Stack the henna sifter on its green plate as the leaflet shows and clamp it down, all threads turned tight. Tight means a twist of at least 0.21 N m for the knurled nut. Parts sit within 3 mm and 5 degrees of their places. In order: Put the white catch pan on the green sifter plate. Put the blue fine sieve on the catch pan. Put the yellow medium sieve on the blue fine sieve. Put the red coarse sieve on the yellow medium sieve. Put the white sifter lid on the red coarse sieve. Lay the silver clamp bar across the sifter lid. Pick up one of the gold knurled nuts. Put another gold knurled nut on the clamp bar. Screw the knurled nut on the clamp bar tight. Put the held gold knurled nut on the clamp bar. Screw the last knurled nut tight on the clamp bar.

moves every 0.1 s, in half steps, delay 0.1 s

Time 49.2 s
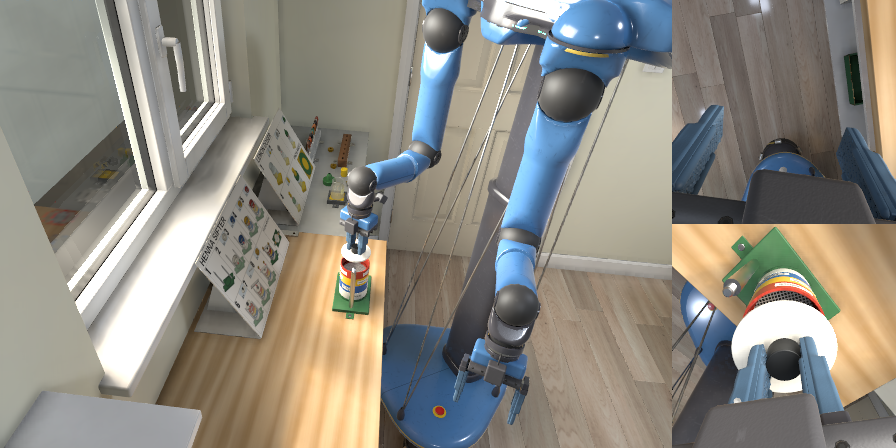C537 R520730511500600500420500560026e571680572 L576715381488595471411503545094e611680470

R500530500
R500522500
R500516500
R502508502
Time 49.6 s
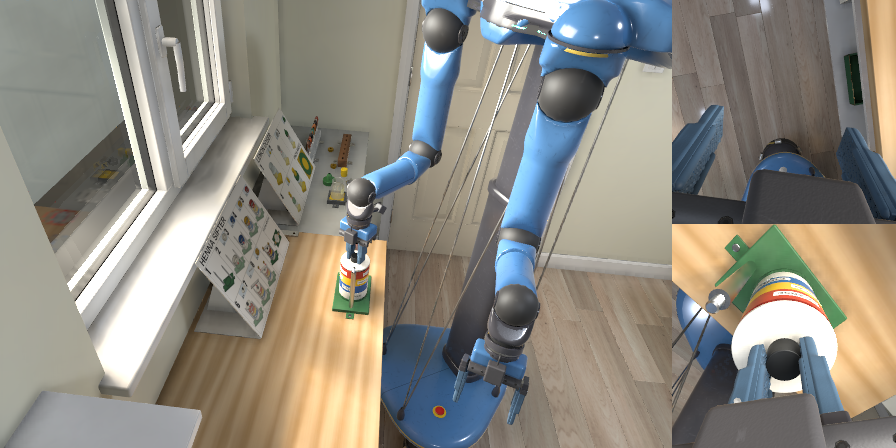C537 R520736511500600500420500560026e571680572 L576715381488595471411503545094e611680470

hold
hold
R500502500500500500500
hold
hold
R500500500500500500524
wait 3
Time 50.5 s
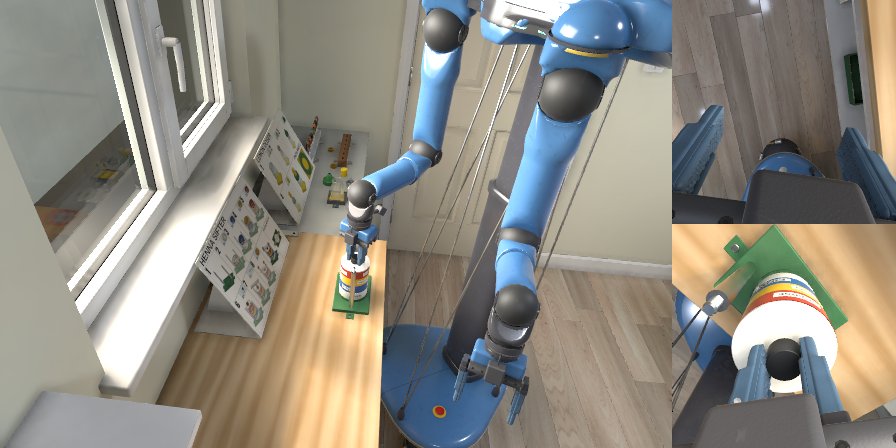C537 R520737511500600500420500560026e572680573 L576715381488595471411503545094e611680470

hold
hold
R500498500
R500492500
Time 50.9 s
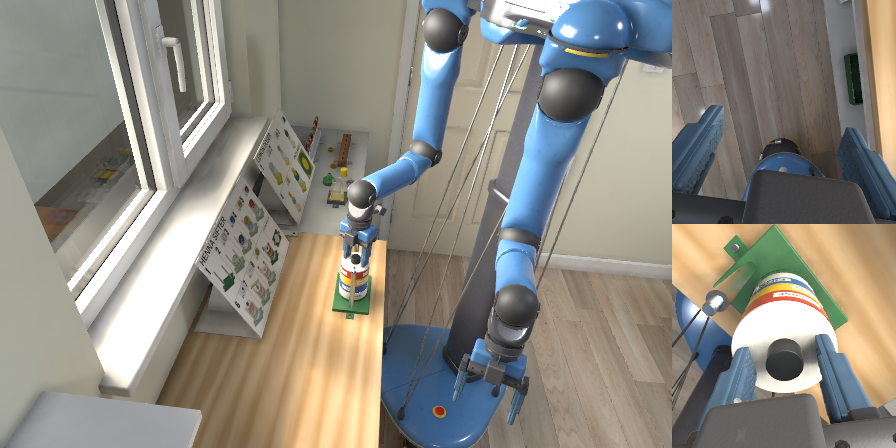C537 R520737511500600500420500560050e572680573 L576715381488595471411503545094e611680470

R500470500
R500446500
R496432504500504504500
R491432515500510506488
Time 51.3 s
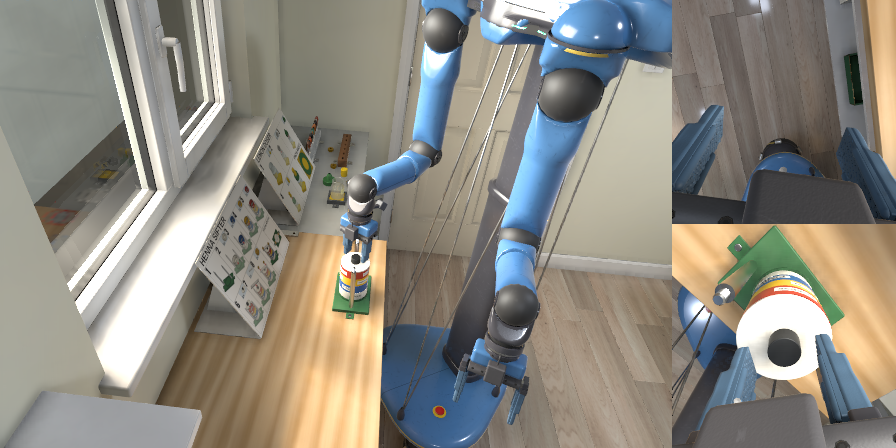C537 R520729511499600499420500560050e572680573 L576715381488595471411503545094e611680470

R476452538501516510500
R460474563501522514500
R447496580501528518500
R440512588499530520500
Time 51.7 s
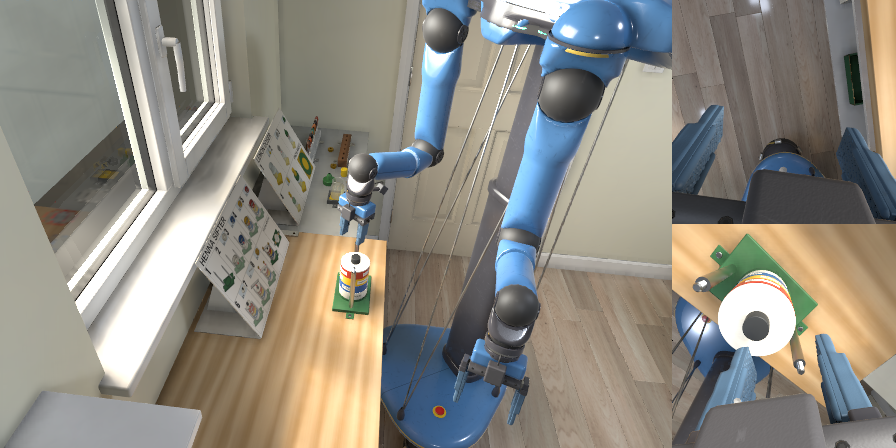C537 R513720521491600500429493570045e576679576 L576715381488595471411503545094e611680470

R438526590497530522500
R438532586497530522500
R439538584495532522500
R439544582495530520500
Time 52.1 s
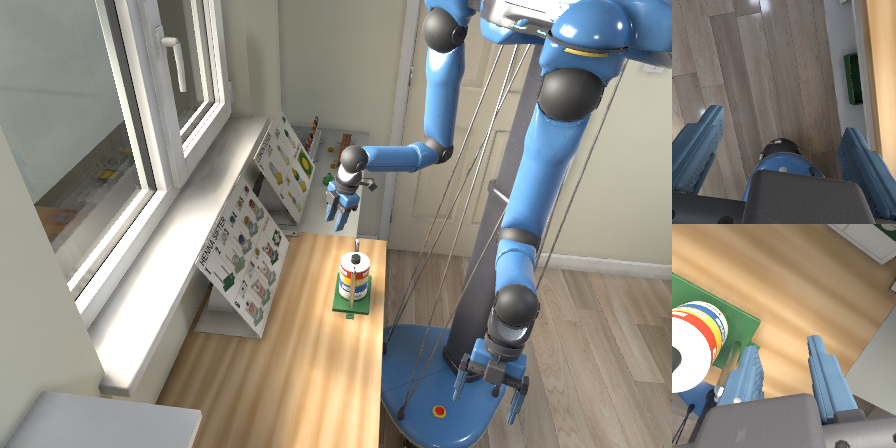C537 R501724538478597501446487583038e582678578 L576715381488595471411503545094e611680470

R439548580493530520500
R439552576491530523500
R439556574491530523500
R441560572491528521500
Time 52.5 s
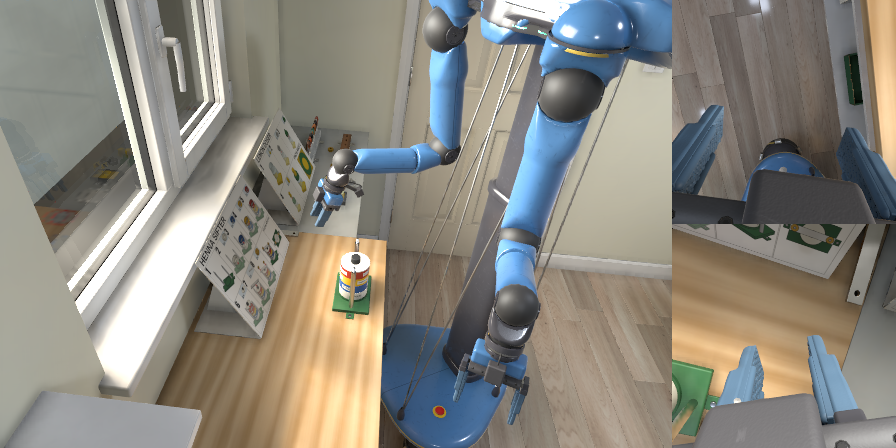C537 R488735555464593502469485594038e587678575 L576715381488595471411503545094e611680470

R445562572489528521500
R447562572487528521500
R447560572487526521500
R450556567487524521500
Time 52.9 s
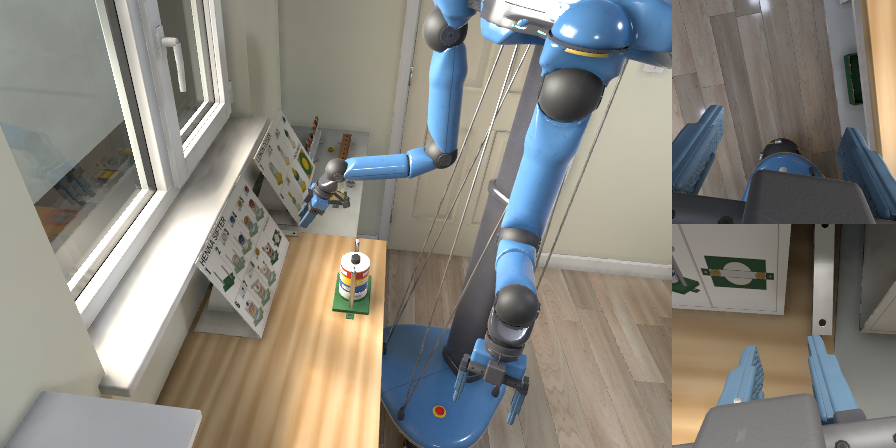C537 R474750573450586504494492599038e580679570 L576715381488595471411503545094e611680470

R459548551489522517500
R470538532493516511500
R483520515496508506500
hold
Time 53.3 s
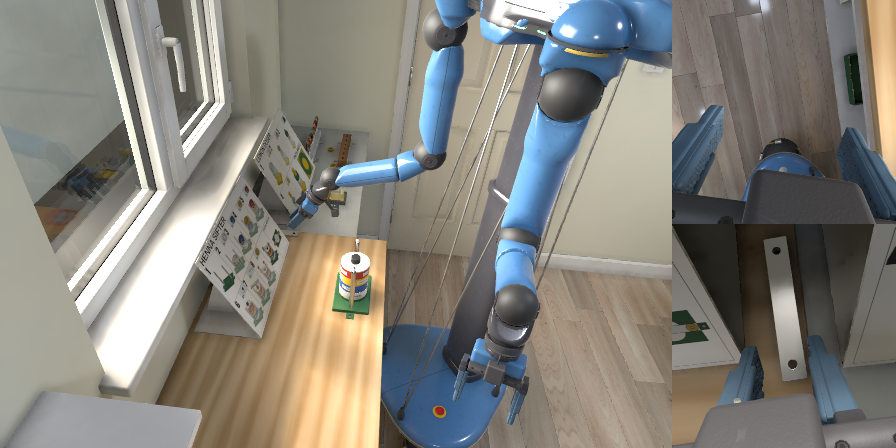C537 R467759582442581505507499600038e574679570 L576715381488595471411503545094e611680470

hold
hold
R500500500
hold
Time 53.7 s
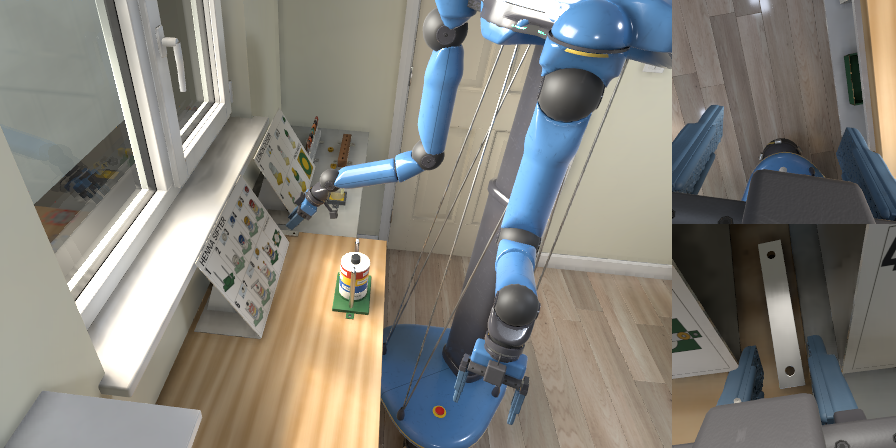C537 R466759583441581505508499600038e573679570 L576715381488595471411503545094e611680470

R498502500
hold
hold
hold
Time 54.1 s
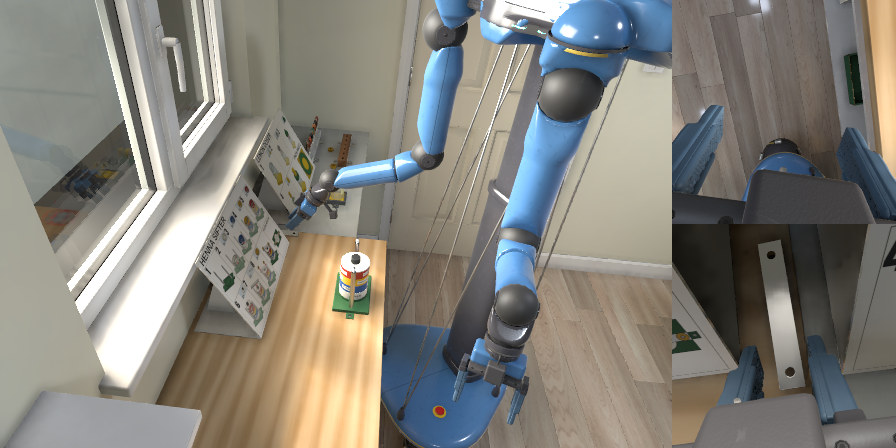C537 R466760583441581505508499600038e573680570 L576715381488595471411503545094e611680470

R480512501
R462524500498500500500
R458532501
R466538502
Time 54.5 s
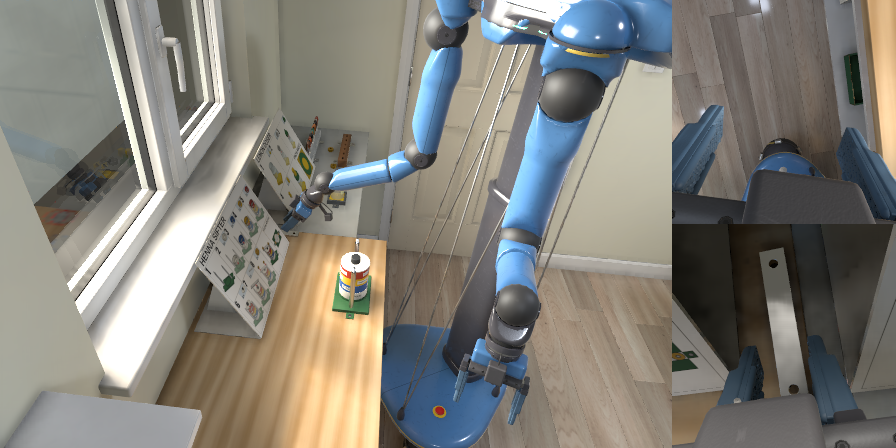C537 R460764583441581505508500600038e564679571 L576715381488595471411503545094e611680470

R474532504
R482522501500498500500
R492510501
hold
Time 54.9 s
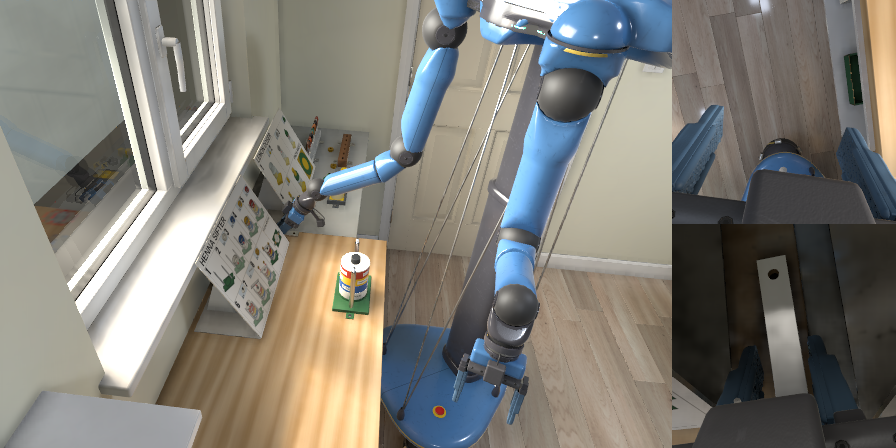C537 R455770583441581504507500600038e557679572 L576715381488595471411503545094e611680470

hold
R500500500500500500462
hold
R500500500
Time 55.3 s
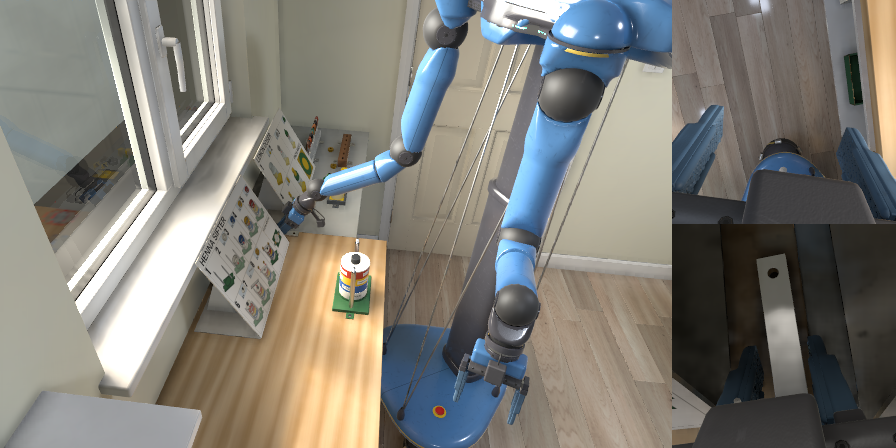C537 R456770583441581504507500600037e557679572 L576715381488595471411503545094e611680470

hold
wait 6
R500498500
hold
hold
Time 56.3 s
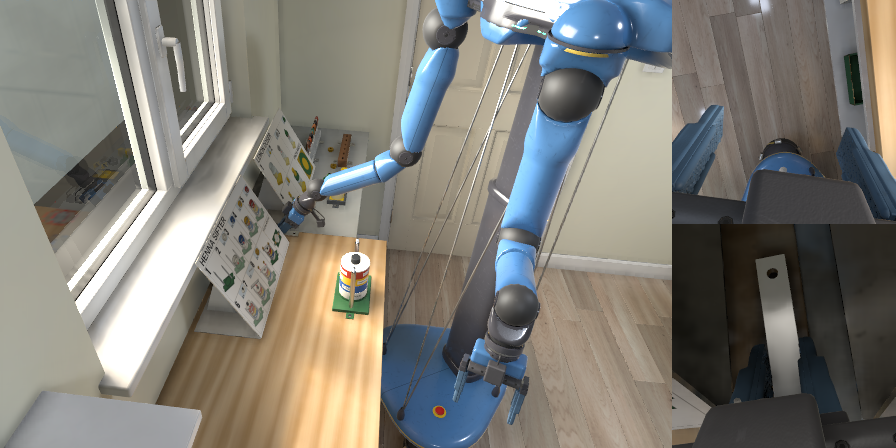C537 R456770583441581504507500600025e557679572 L576715381488595471411503545094e611680470

R516472501500502498500
R530442500502502494500
R542418501503502492500
R546406503503500490500
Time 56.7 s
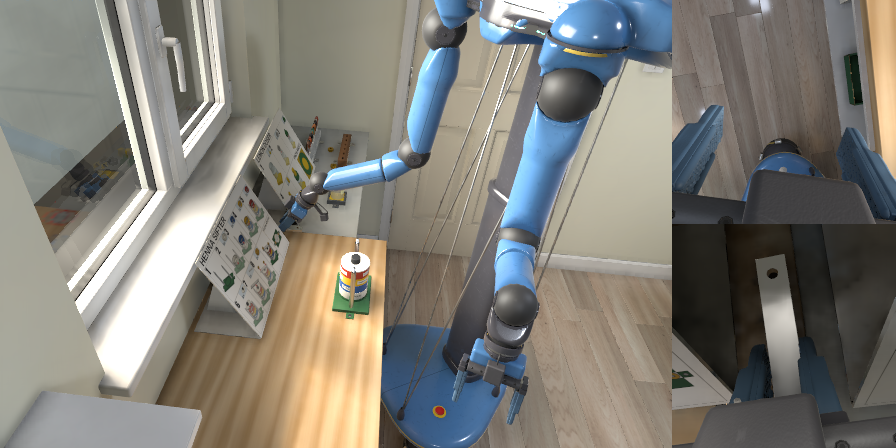C537 R460761584444582505508499600025e563679572 L576715381489595471411503545094e611680470

R552404505505490484500
R556406502505476480500
R561414488504460476500
R564424470502448474500
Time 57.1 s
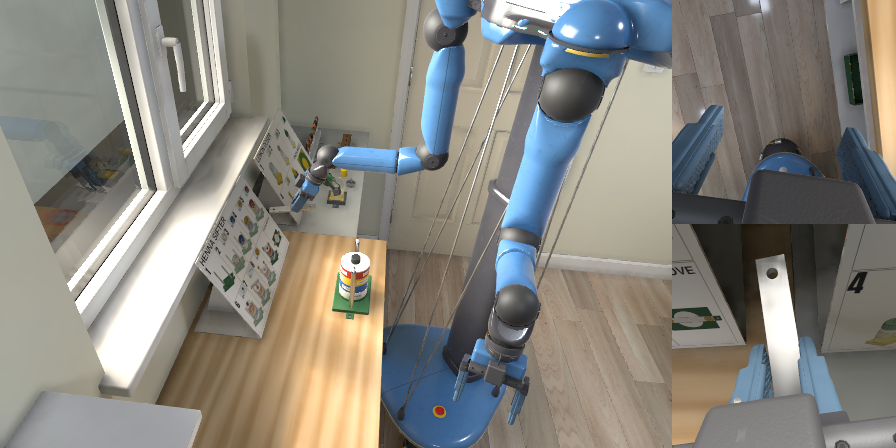C537 R474738583456590500491495599025e578679569 L576715381488595471411503545094e611680470

R562436440498442476500
R557448416497438480500
R552458400493436486500
R549466395487436491500
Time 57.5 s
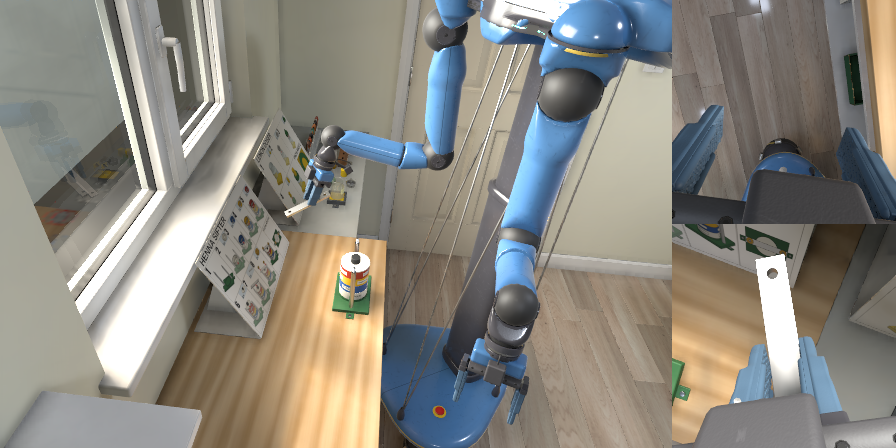C537 R486726567473595483448501586025e581679570 L576715381488595471411503545094e611680470

R549472391486436495500
R547474391482436499500
R545474391480438505500
R545476391477440512500
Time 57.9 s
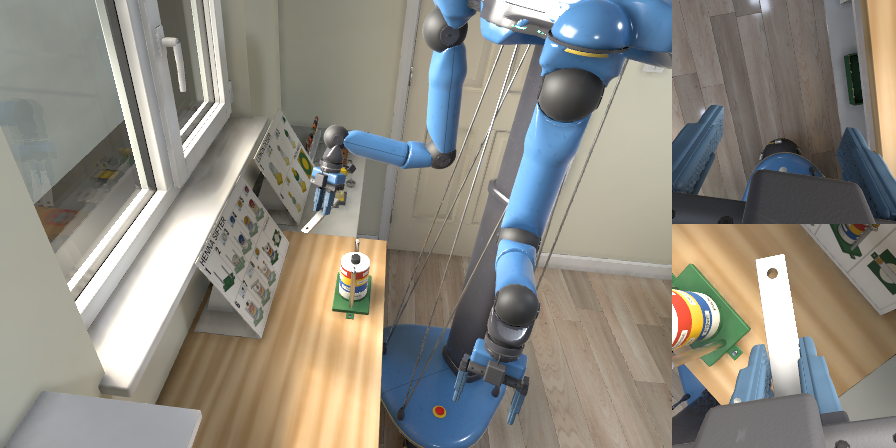C537 R495721546485593465418508557025e582679571 L576715381488595471411503545094e611680470

R545480393475442516500
R541486399475448518500
R533498422481460515500
R521508449485472513500
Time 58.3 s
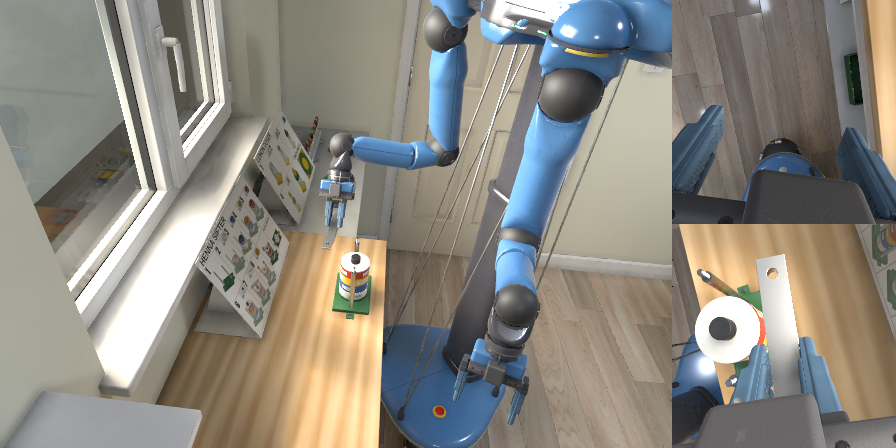C537 R504718524493584446402504519025e585678574 L576715381488595471411503545094e611680470

R510508475490484507500
hold
hold
hold
R521502491
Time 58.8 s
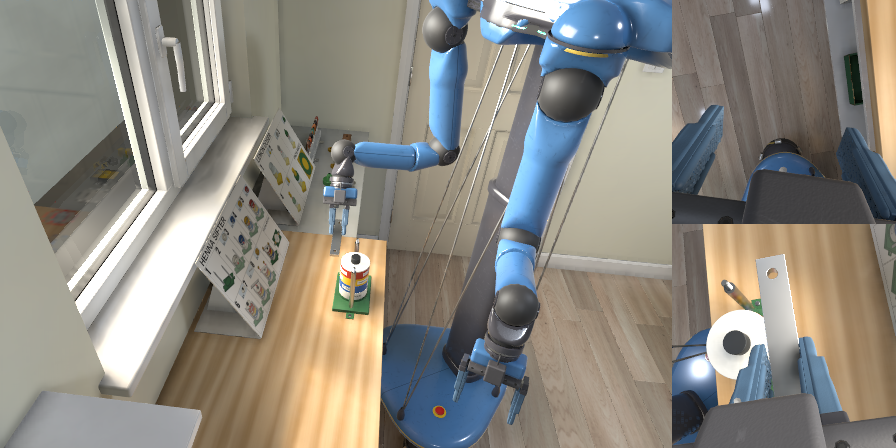C537 R506719520495581441400501510025e586678575 L576715381488595471411503545094e611680470

R543504481
R553508478
R551512479
R541520483
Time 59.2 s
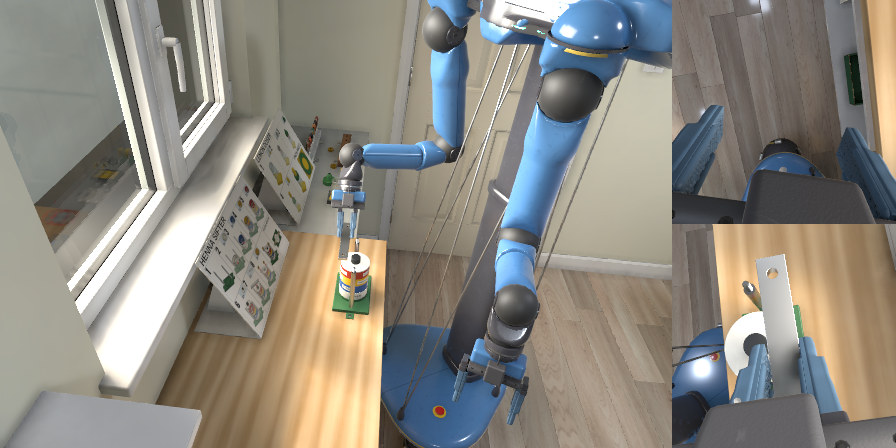C537 R515721516495581442400500510025e593676580 L576715381488595471411503545094e611680470

R529528488
R516526495500502500500
R504520498
R500518500
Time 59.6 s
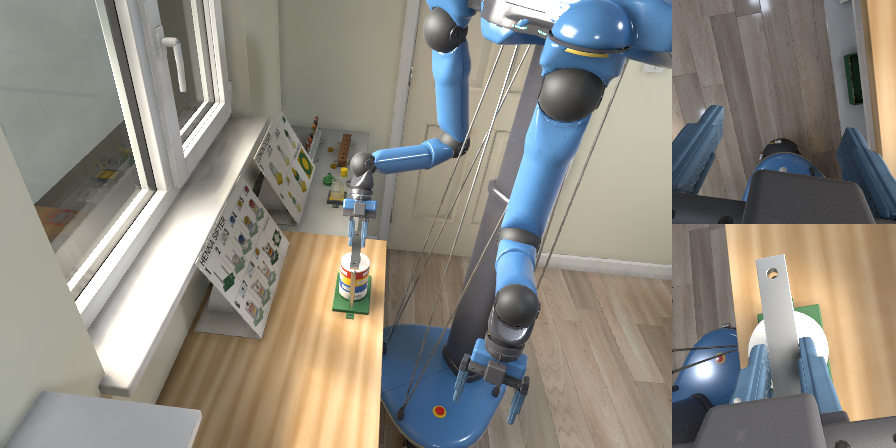C537 R520726513494581442401500510025e595675583 L576715381488595471411503545094e611680470

R500516500
R500516500
R500514500
R500508500
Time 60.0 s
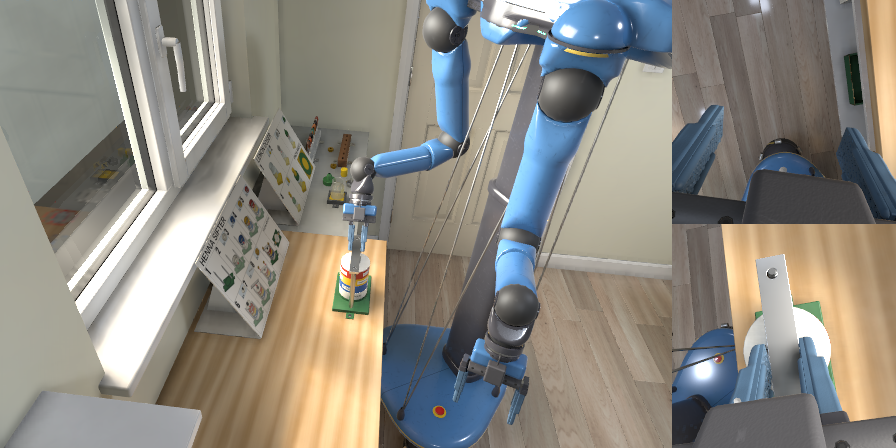C537 R520730513494581442401500511025e595675583 L576715381488595471411503545094e611680470

hold
hold
R500500502500500500513 L500500500500500500460
R500498502 L500500500500500500460
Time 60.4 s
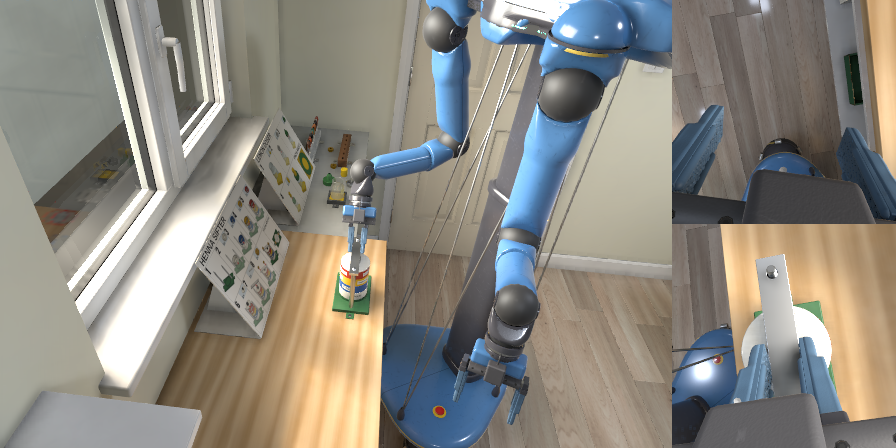C537 R520731513494581441401500511025e595675583 L576715381488595471411503545094e611680470

L500500500500500500460
hold
L500498500500500500466
hold
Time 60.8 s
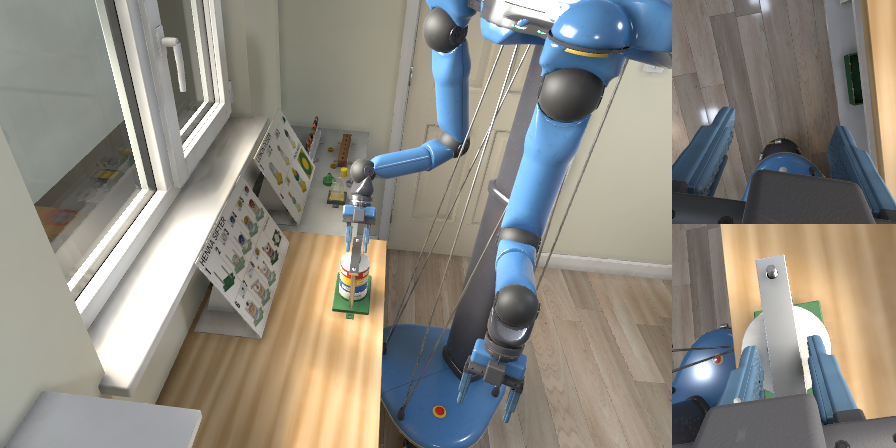C537 R520731513494581441401500511038e595675583 L576715381488595471411503545063e611680470

R500498500
R500492500
R500476500
R500458502502496502500
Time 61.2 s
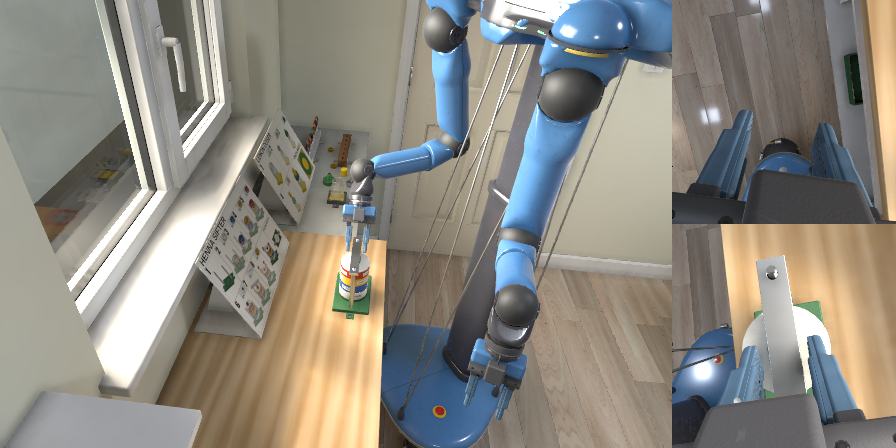C537 R520730513494581441401500511038e595675583 L576715381488595471411503545050e611680470

R492448505512484507500
R480448505523472515500
R462462506529464518500
R446480508533458518500
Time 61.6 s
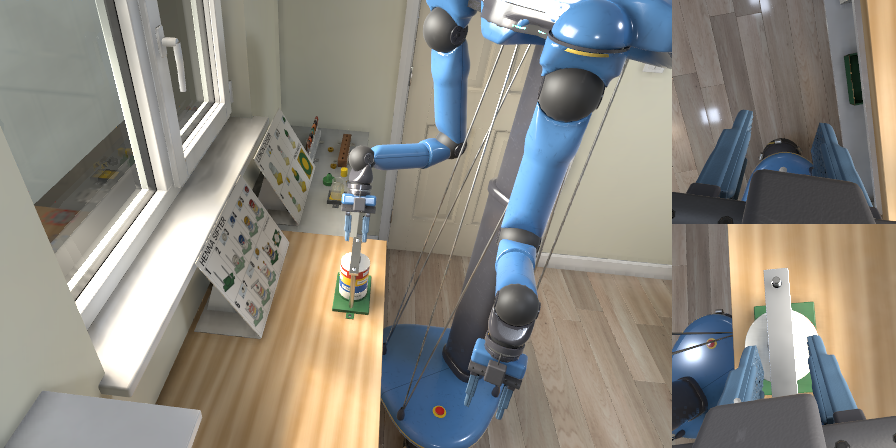C537 R517719515495587451400492495038e587677580 L576715381488595471411503545050e611680470

R438498508533456516500
R438512508533456514500
R442522508533454512500
R444526508533454510500
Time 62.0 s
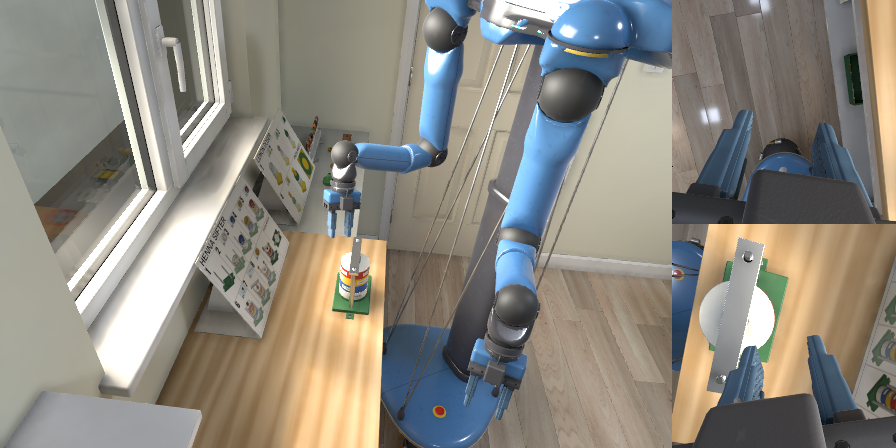C537 R505719516498595470407486465038e575679573 L576715381488595471411503545050e611680470

R449528509530456506500
R452528509528458502500
R462522508524466500500
R472514508516476501500
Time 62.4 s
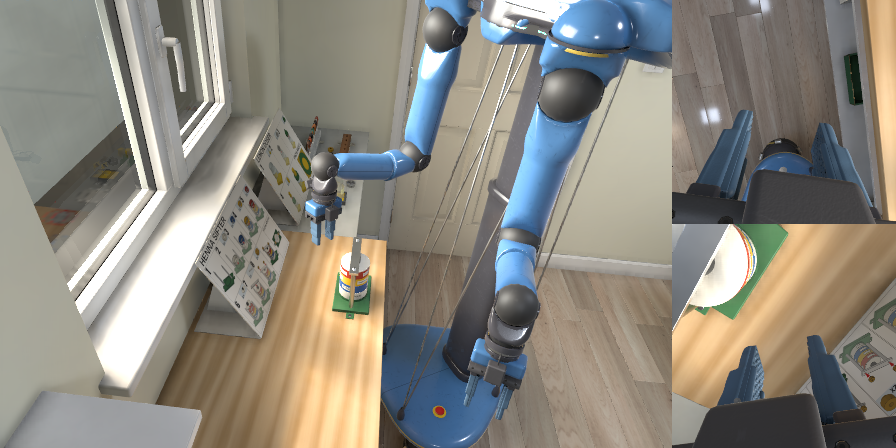C537 R494725518500600492426495433038e561679565 L576715381488595471411503545050e611680470

R486506507508488501500
R496500504
hold
hold
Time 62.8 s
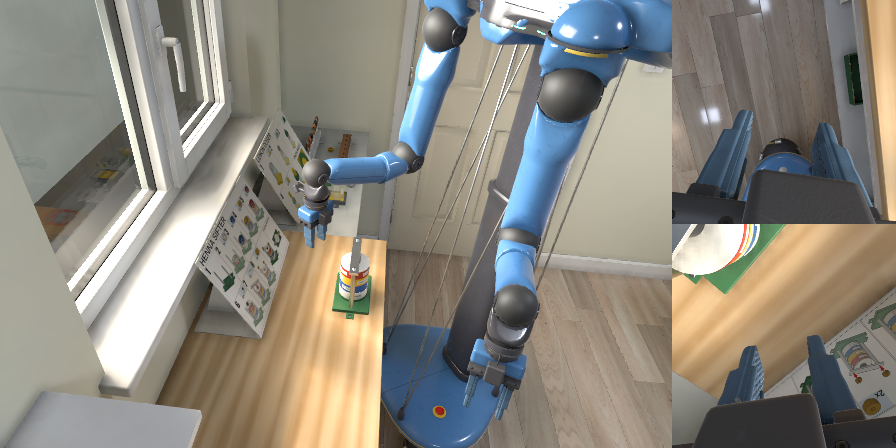C537 R490727519500600500434500425038e557678562 L576715381488595471411503545050e611680470

hold
B498496498
B493489494
B488481490
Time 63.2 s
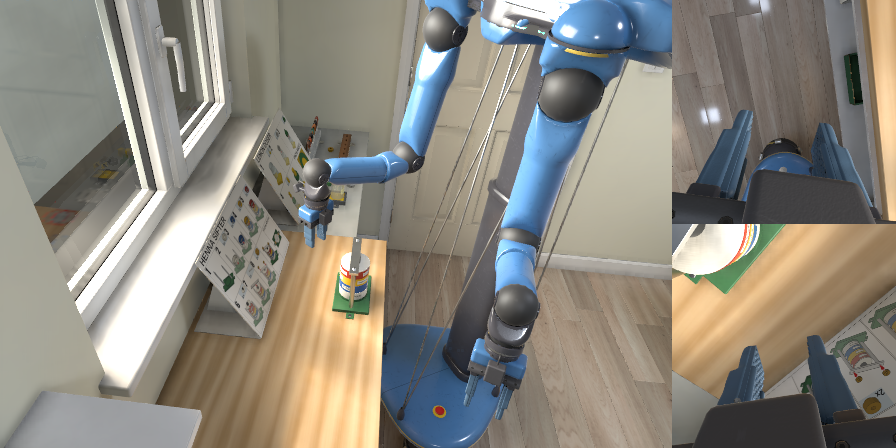C537 R490727520500600500433500425038e557678563 L576715381488595471411503545050e611680470

B484474487
B480468483
B477464481
B475461479
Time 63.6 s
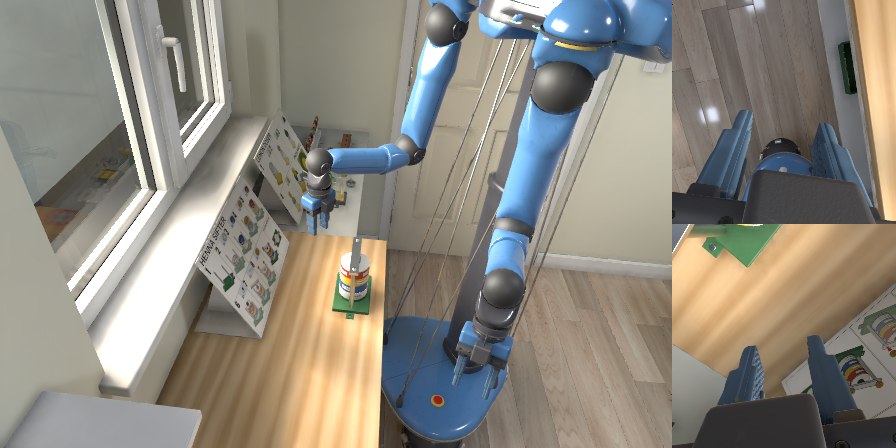C537 R492727537500600500431500428038e561678577 L572715395487595472413503549050e611680483

B474459478
B474459478
B475461479
B477464481
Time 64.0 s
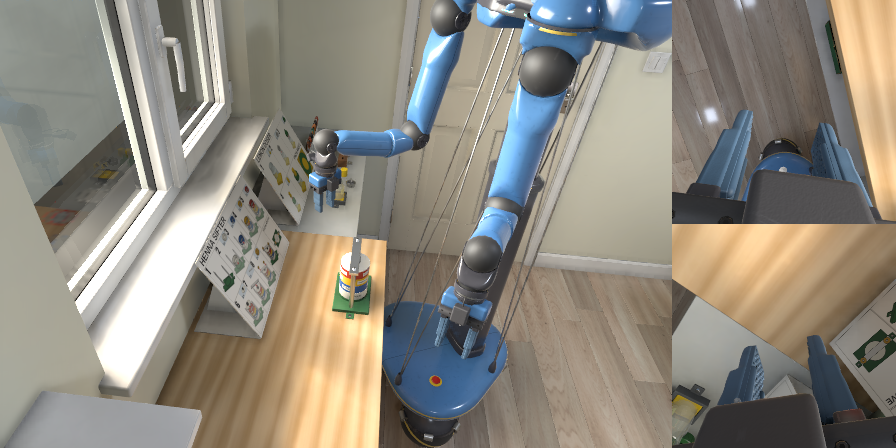C537 R497727569500600500425500433038e570678607 L566715422485595472417503555050e612680508

B479468483
B483474486
B488481489
B493488493
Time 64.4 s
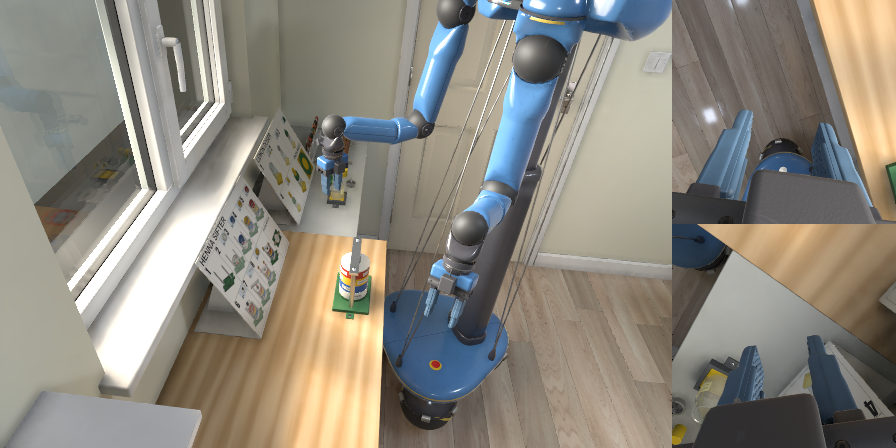C537 R502727589500600499423499437038e575678620 L565714438484595473419503559050e614680520

B497494497
B499494497
B498486494
B496475489
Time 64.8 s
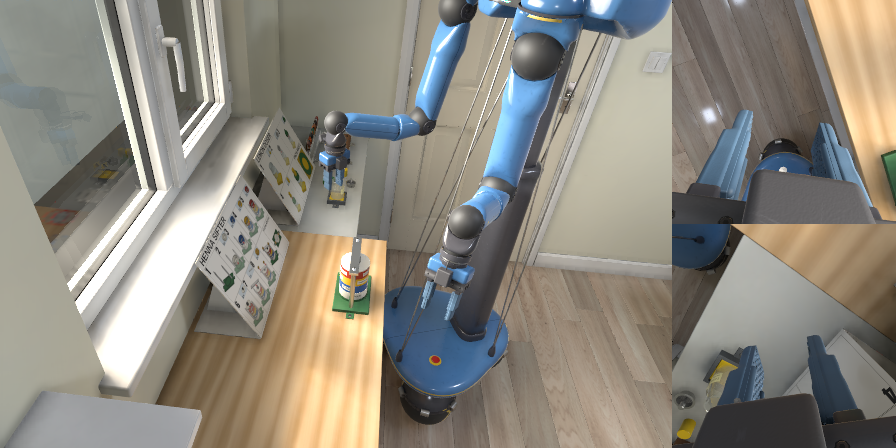C537 R503727594500600500422500438038e576678625 L563715443483595473420503560050e614680524

B494466485
L501490516 B493459481
B492453479
B491450478
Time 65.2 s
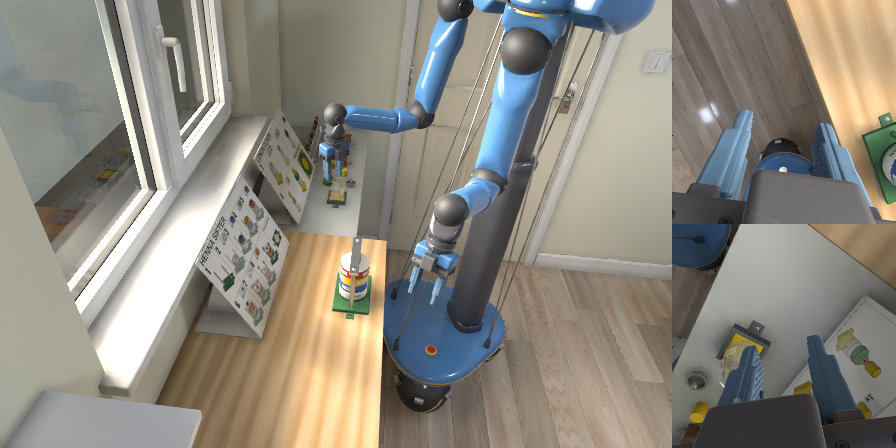C537 R503727613500600500419500442038e577678641 L556715459482595474423503563050e610680539

B491450477
B492452477
B492455479
B493459481
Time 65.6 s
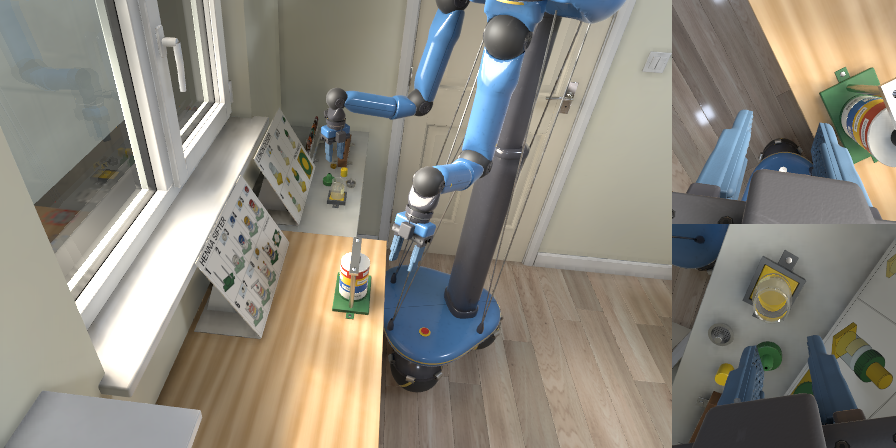C537 R505727647500600500415500448038e582678672 L546715490480595475428503569050e606680567

B494466484
B496474488
B497484492
B499492496
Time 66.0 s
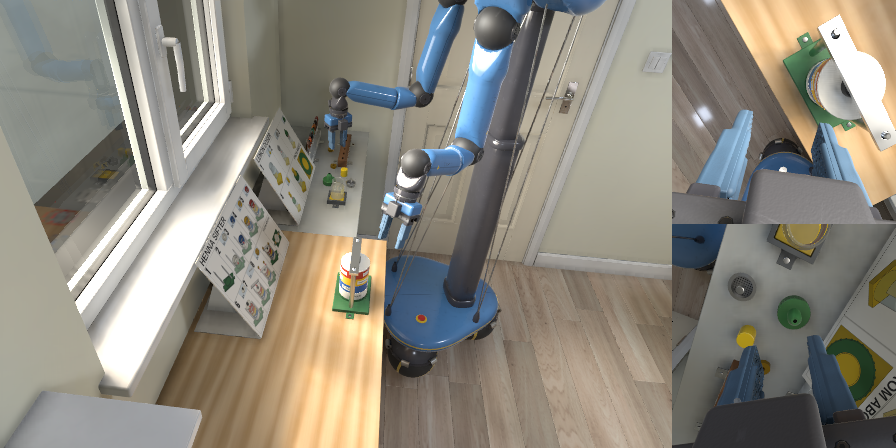C537 R507727667500600499412499452038e584678685 L542714508479595476431503572050e605680580

B502492496
B505482492
B507469486
B510457481
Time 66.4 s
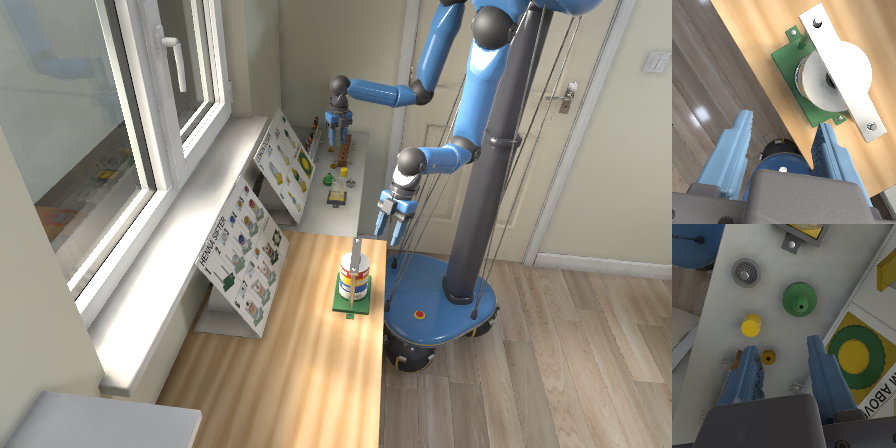C537 R507726671500600501412500453038e584678690 L539716511479595477432502573050e603680584

B512448476
B513442474
B513440473
B513442474
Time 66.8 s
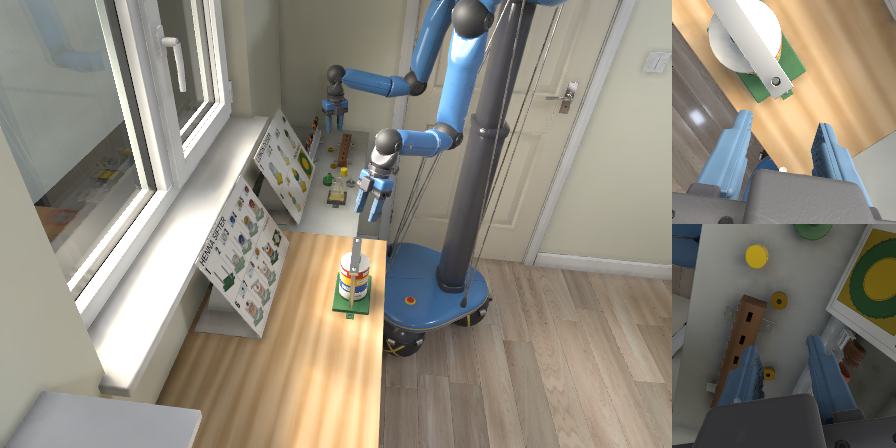C537 R503727702500600500409500459038e582678713 L524715541478595478437503578050e593680607

B512447475
B511454479
B508464483
B506475488
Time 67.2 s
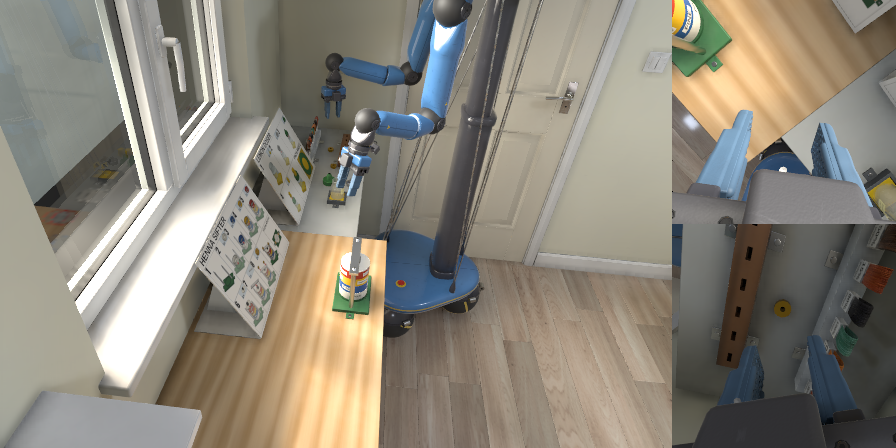C537 R502727737500600500406500467038e582678744 L510715574476595480444503583050e584680636

B503489494
hold
hold
hold
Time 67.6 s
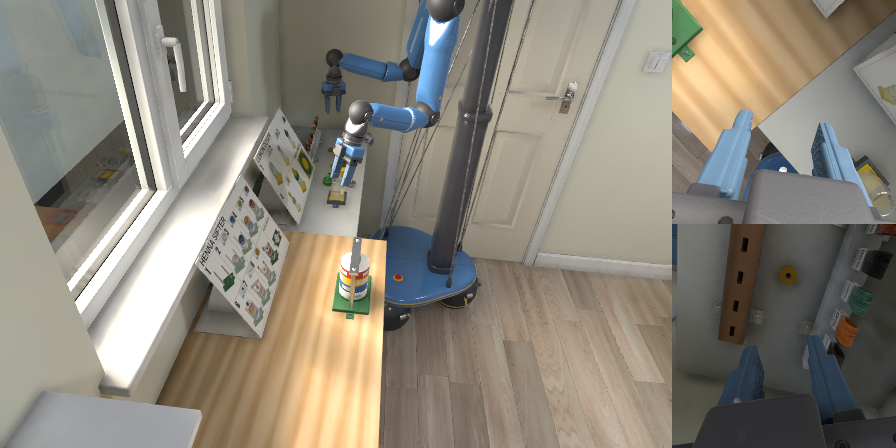C537 R502727743500600499405500468038e582678747 L508714581476595480445503583050e583680639

hold
hold
hold
hold
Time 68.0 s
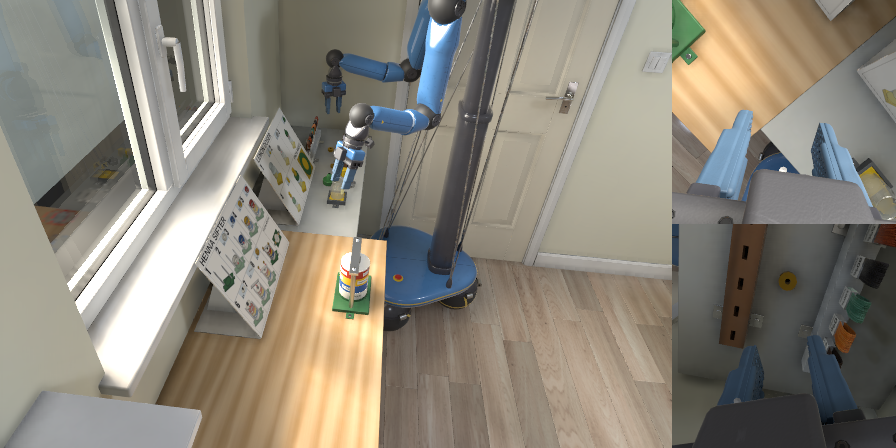C537 R502727743500600500405500468038e582678747 L508715580475595481445503583050e583680639

hold
hold
L501512522502498500500
L502522556504496498500
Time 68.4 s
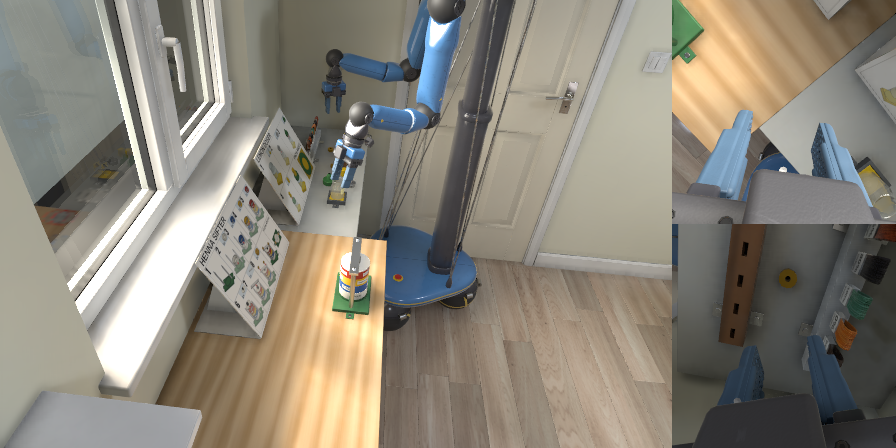C537 R502727742500600500405500468038e582678747 L508715580475595481445503583050e584680640

L503530580506494496500
L502536592506492496500
L500540596506492496500
L500542594508492495500
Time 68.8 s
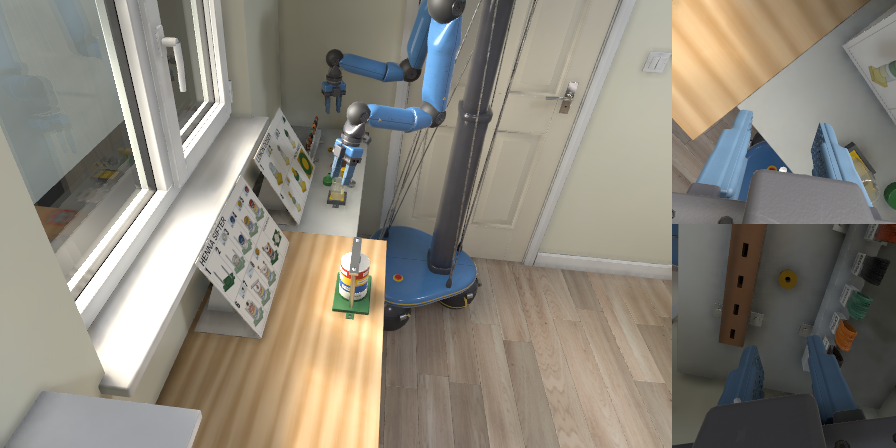C537 R502727743500600500405500468038e582678747 L508721596479596483441502581050e589679643

L500542594508492495500
L500540596508492495500
L500538598508492497500
L498536598508492497500
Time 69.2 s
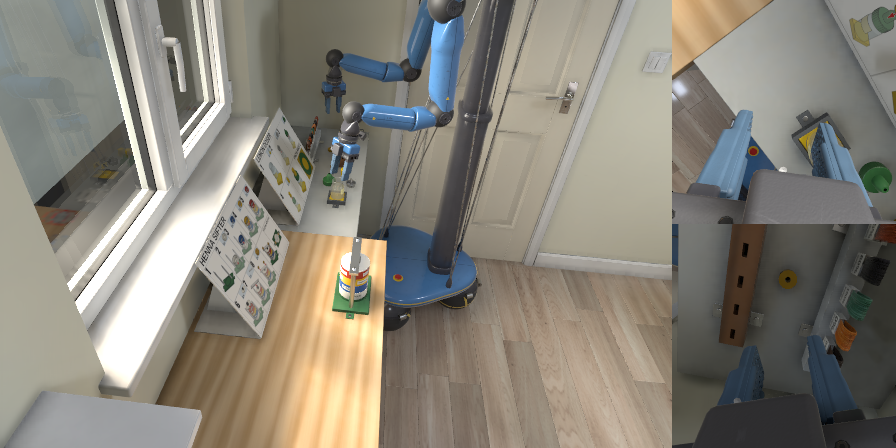C537 R502727743500600500405500468038e582678747 L508731619484598486436500577050e596679642

L497534600508492495500
L497534600508492495500
L497532600508492495500
L495530601508492495500
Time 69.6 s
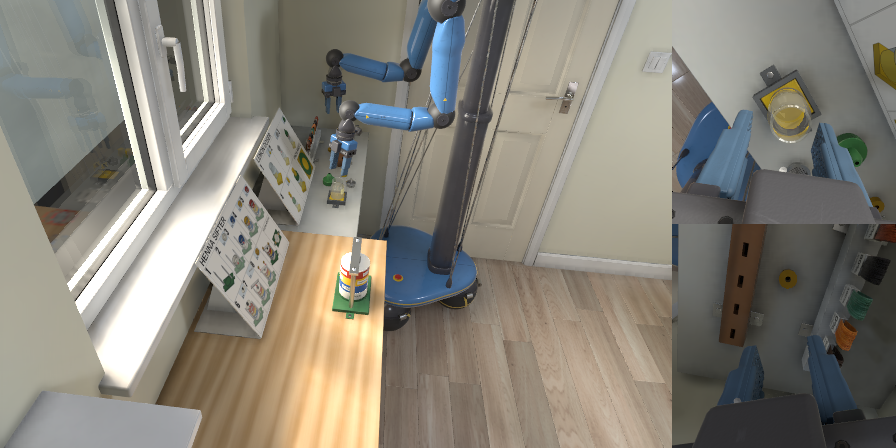C537 R502727743500600500405500468038e582678747 L508738638487599489432499573050e595679640

L495530601508492495500
L495528601508492495500
L495526603508492493500
L493526603508492493500
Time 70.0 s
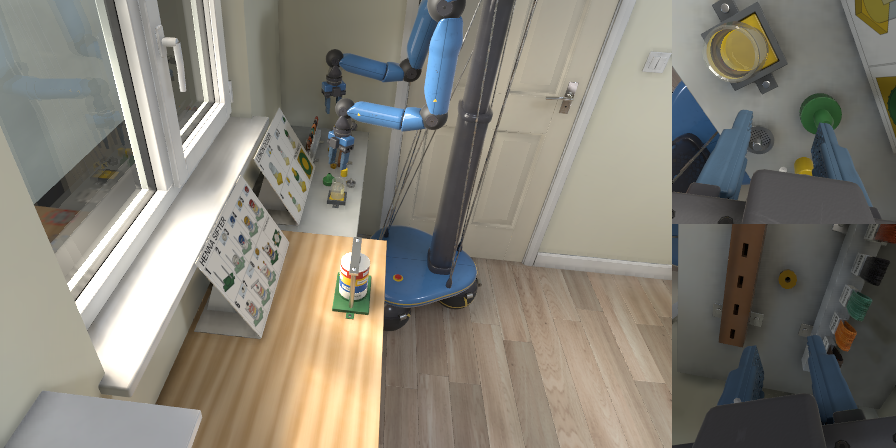C537 R502727743500600500405500468038e582678747 L507746663492599493426499568050e585680640

L493524603508492495500
L493524603508492495500
L492526599508492493500
L492526593508492493500
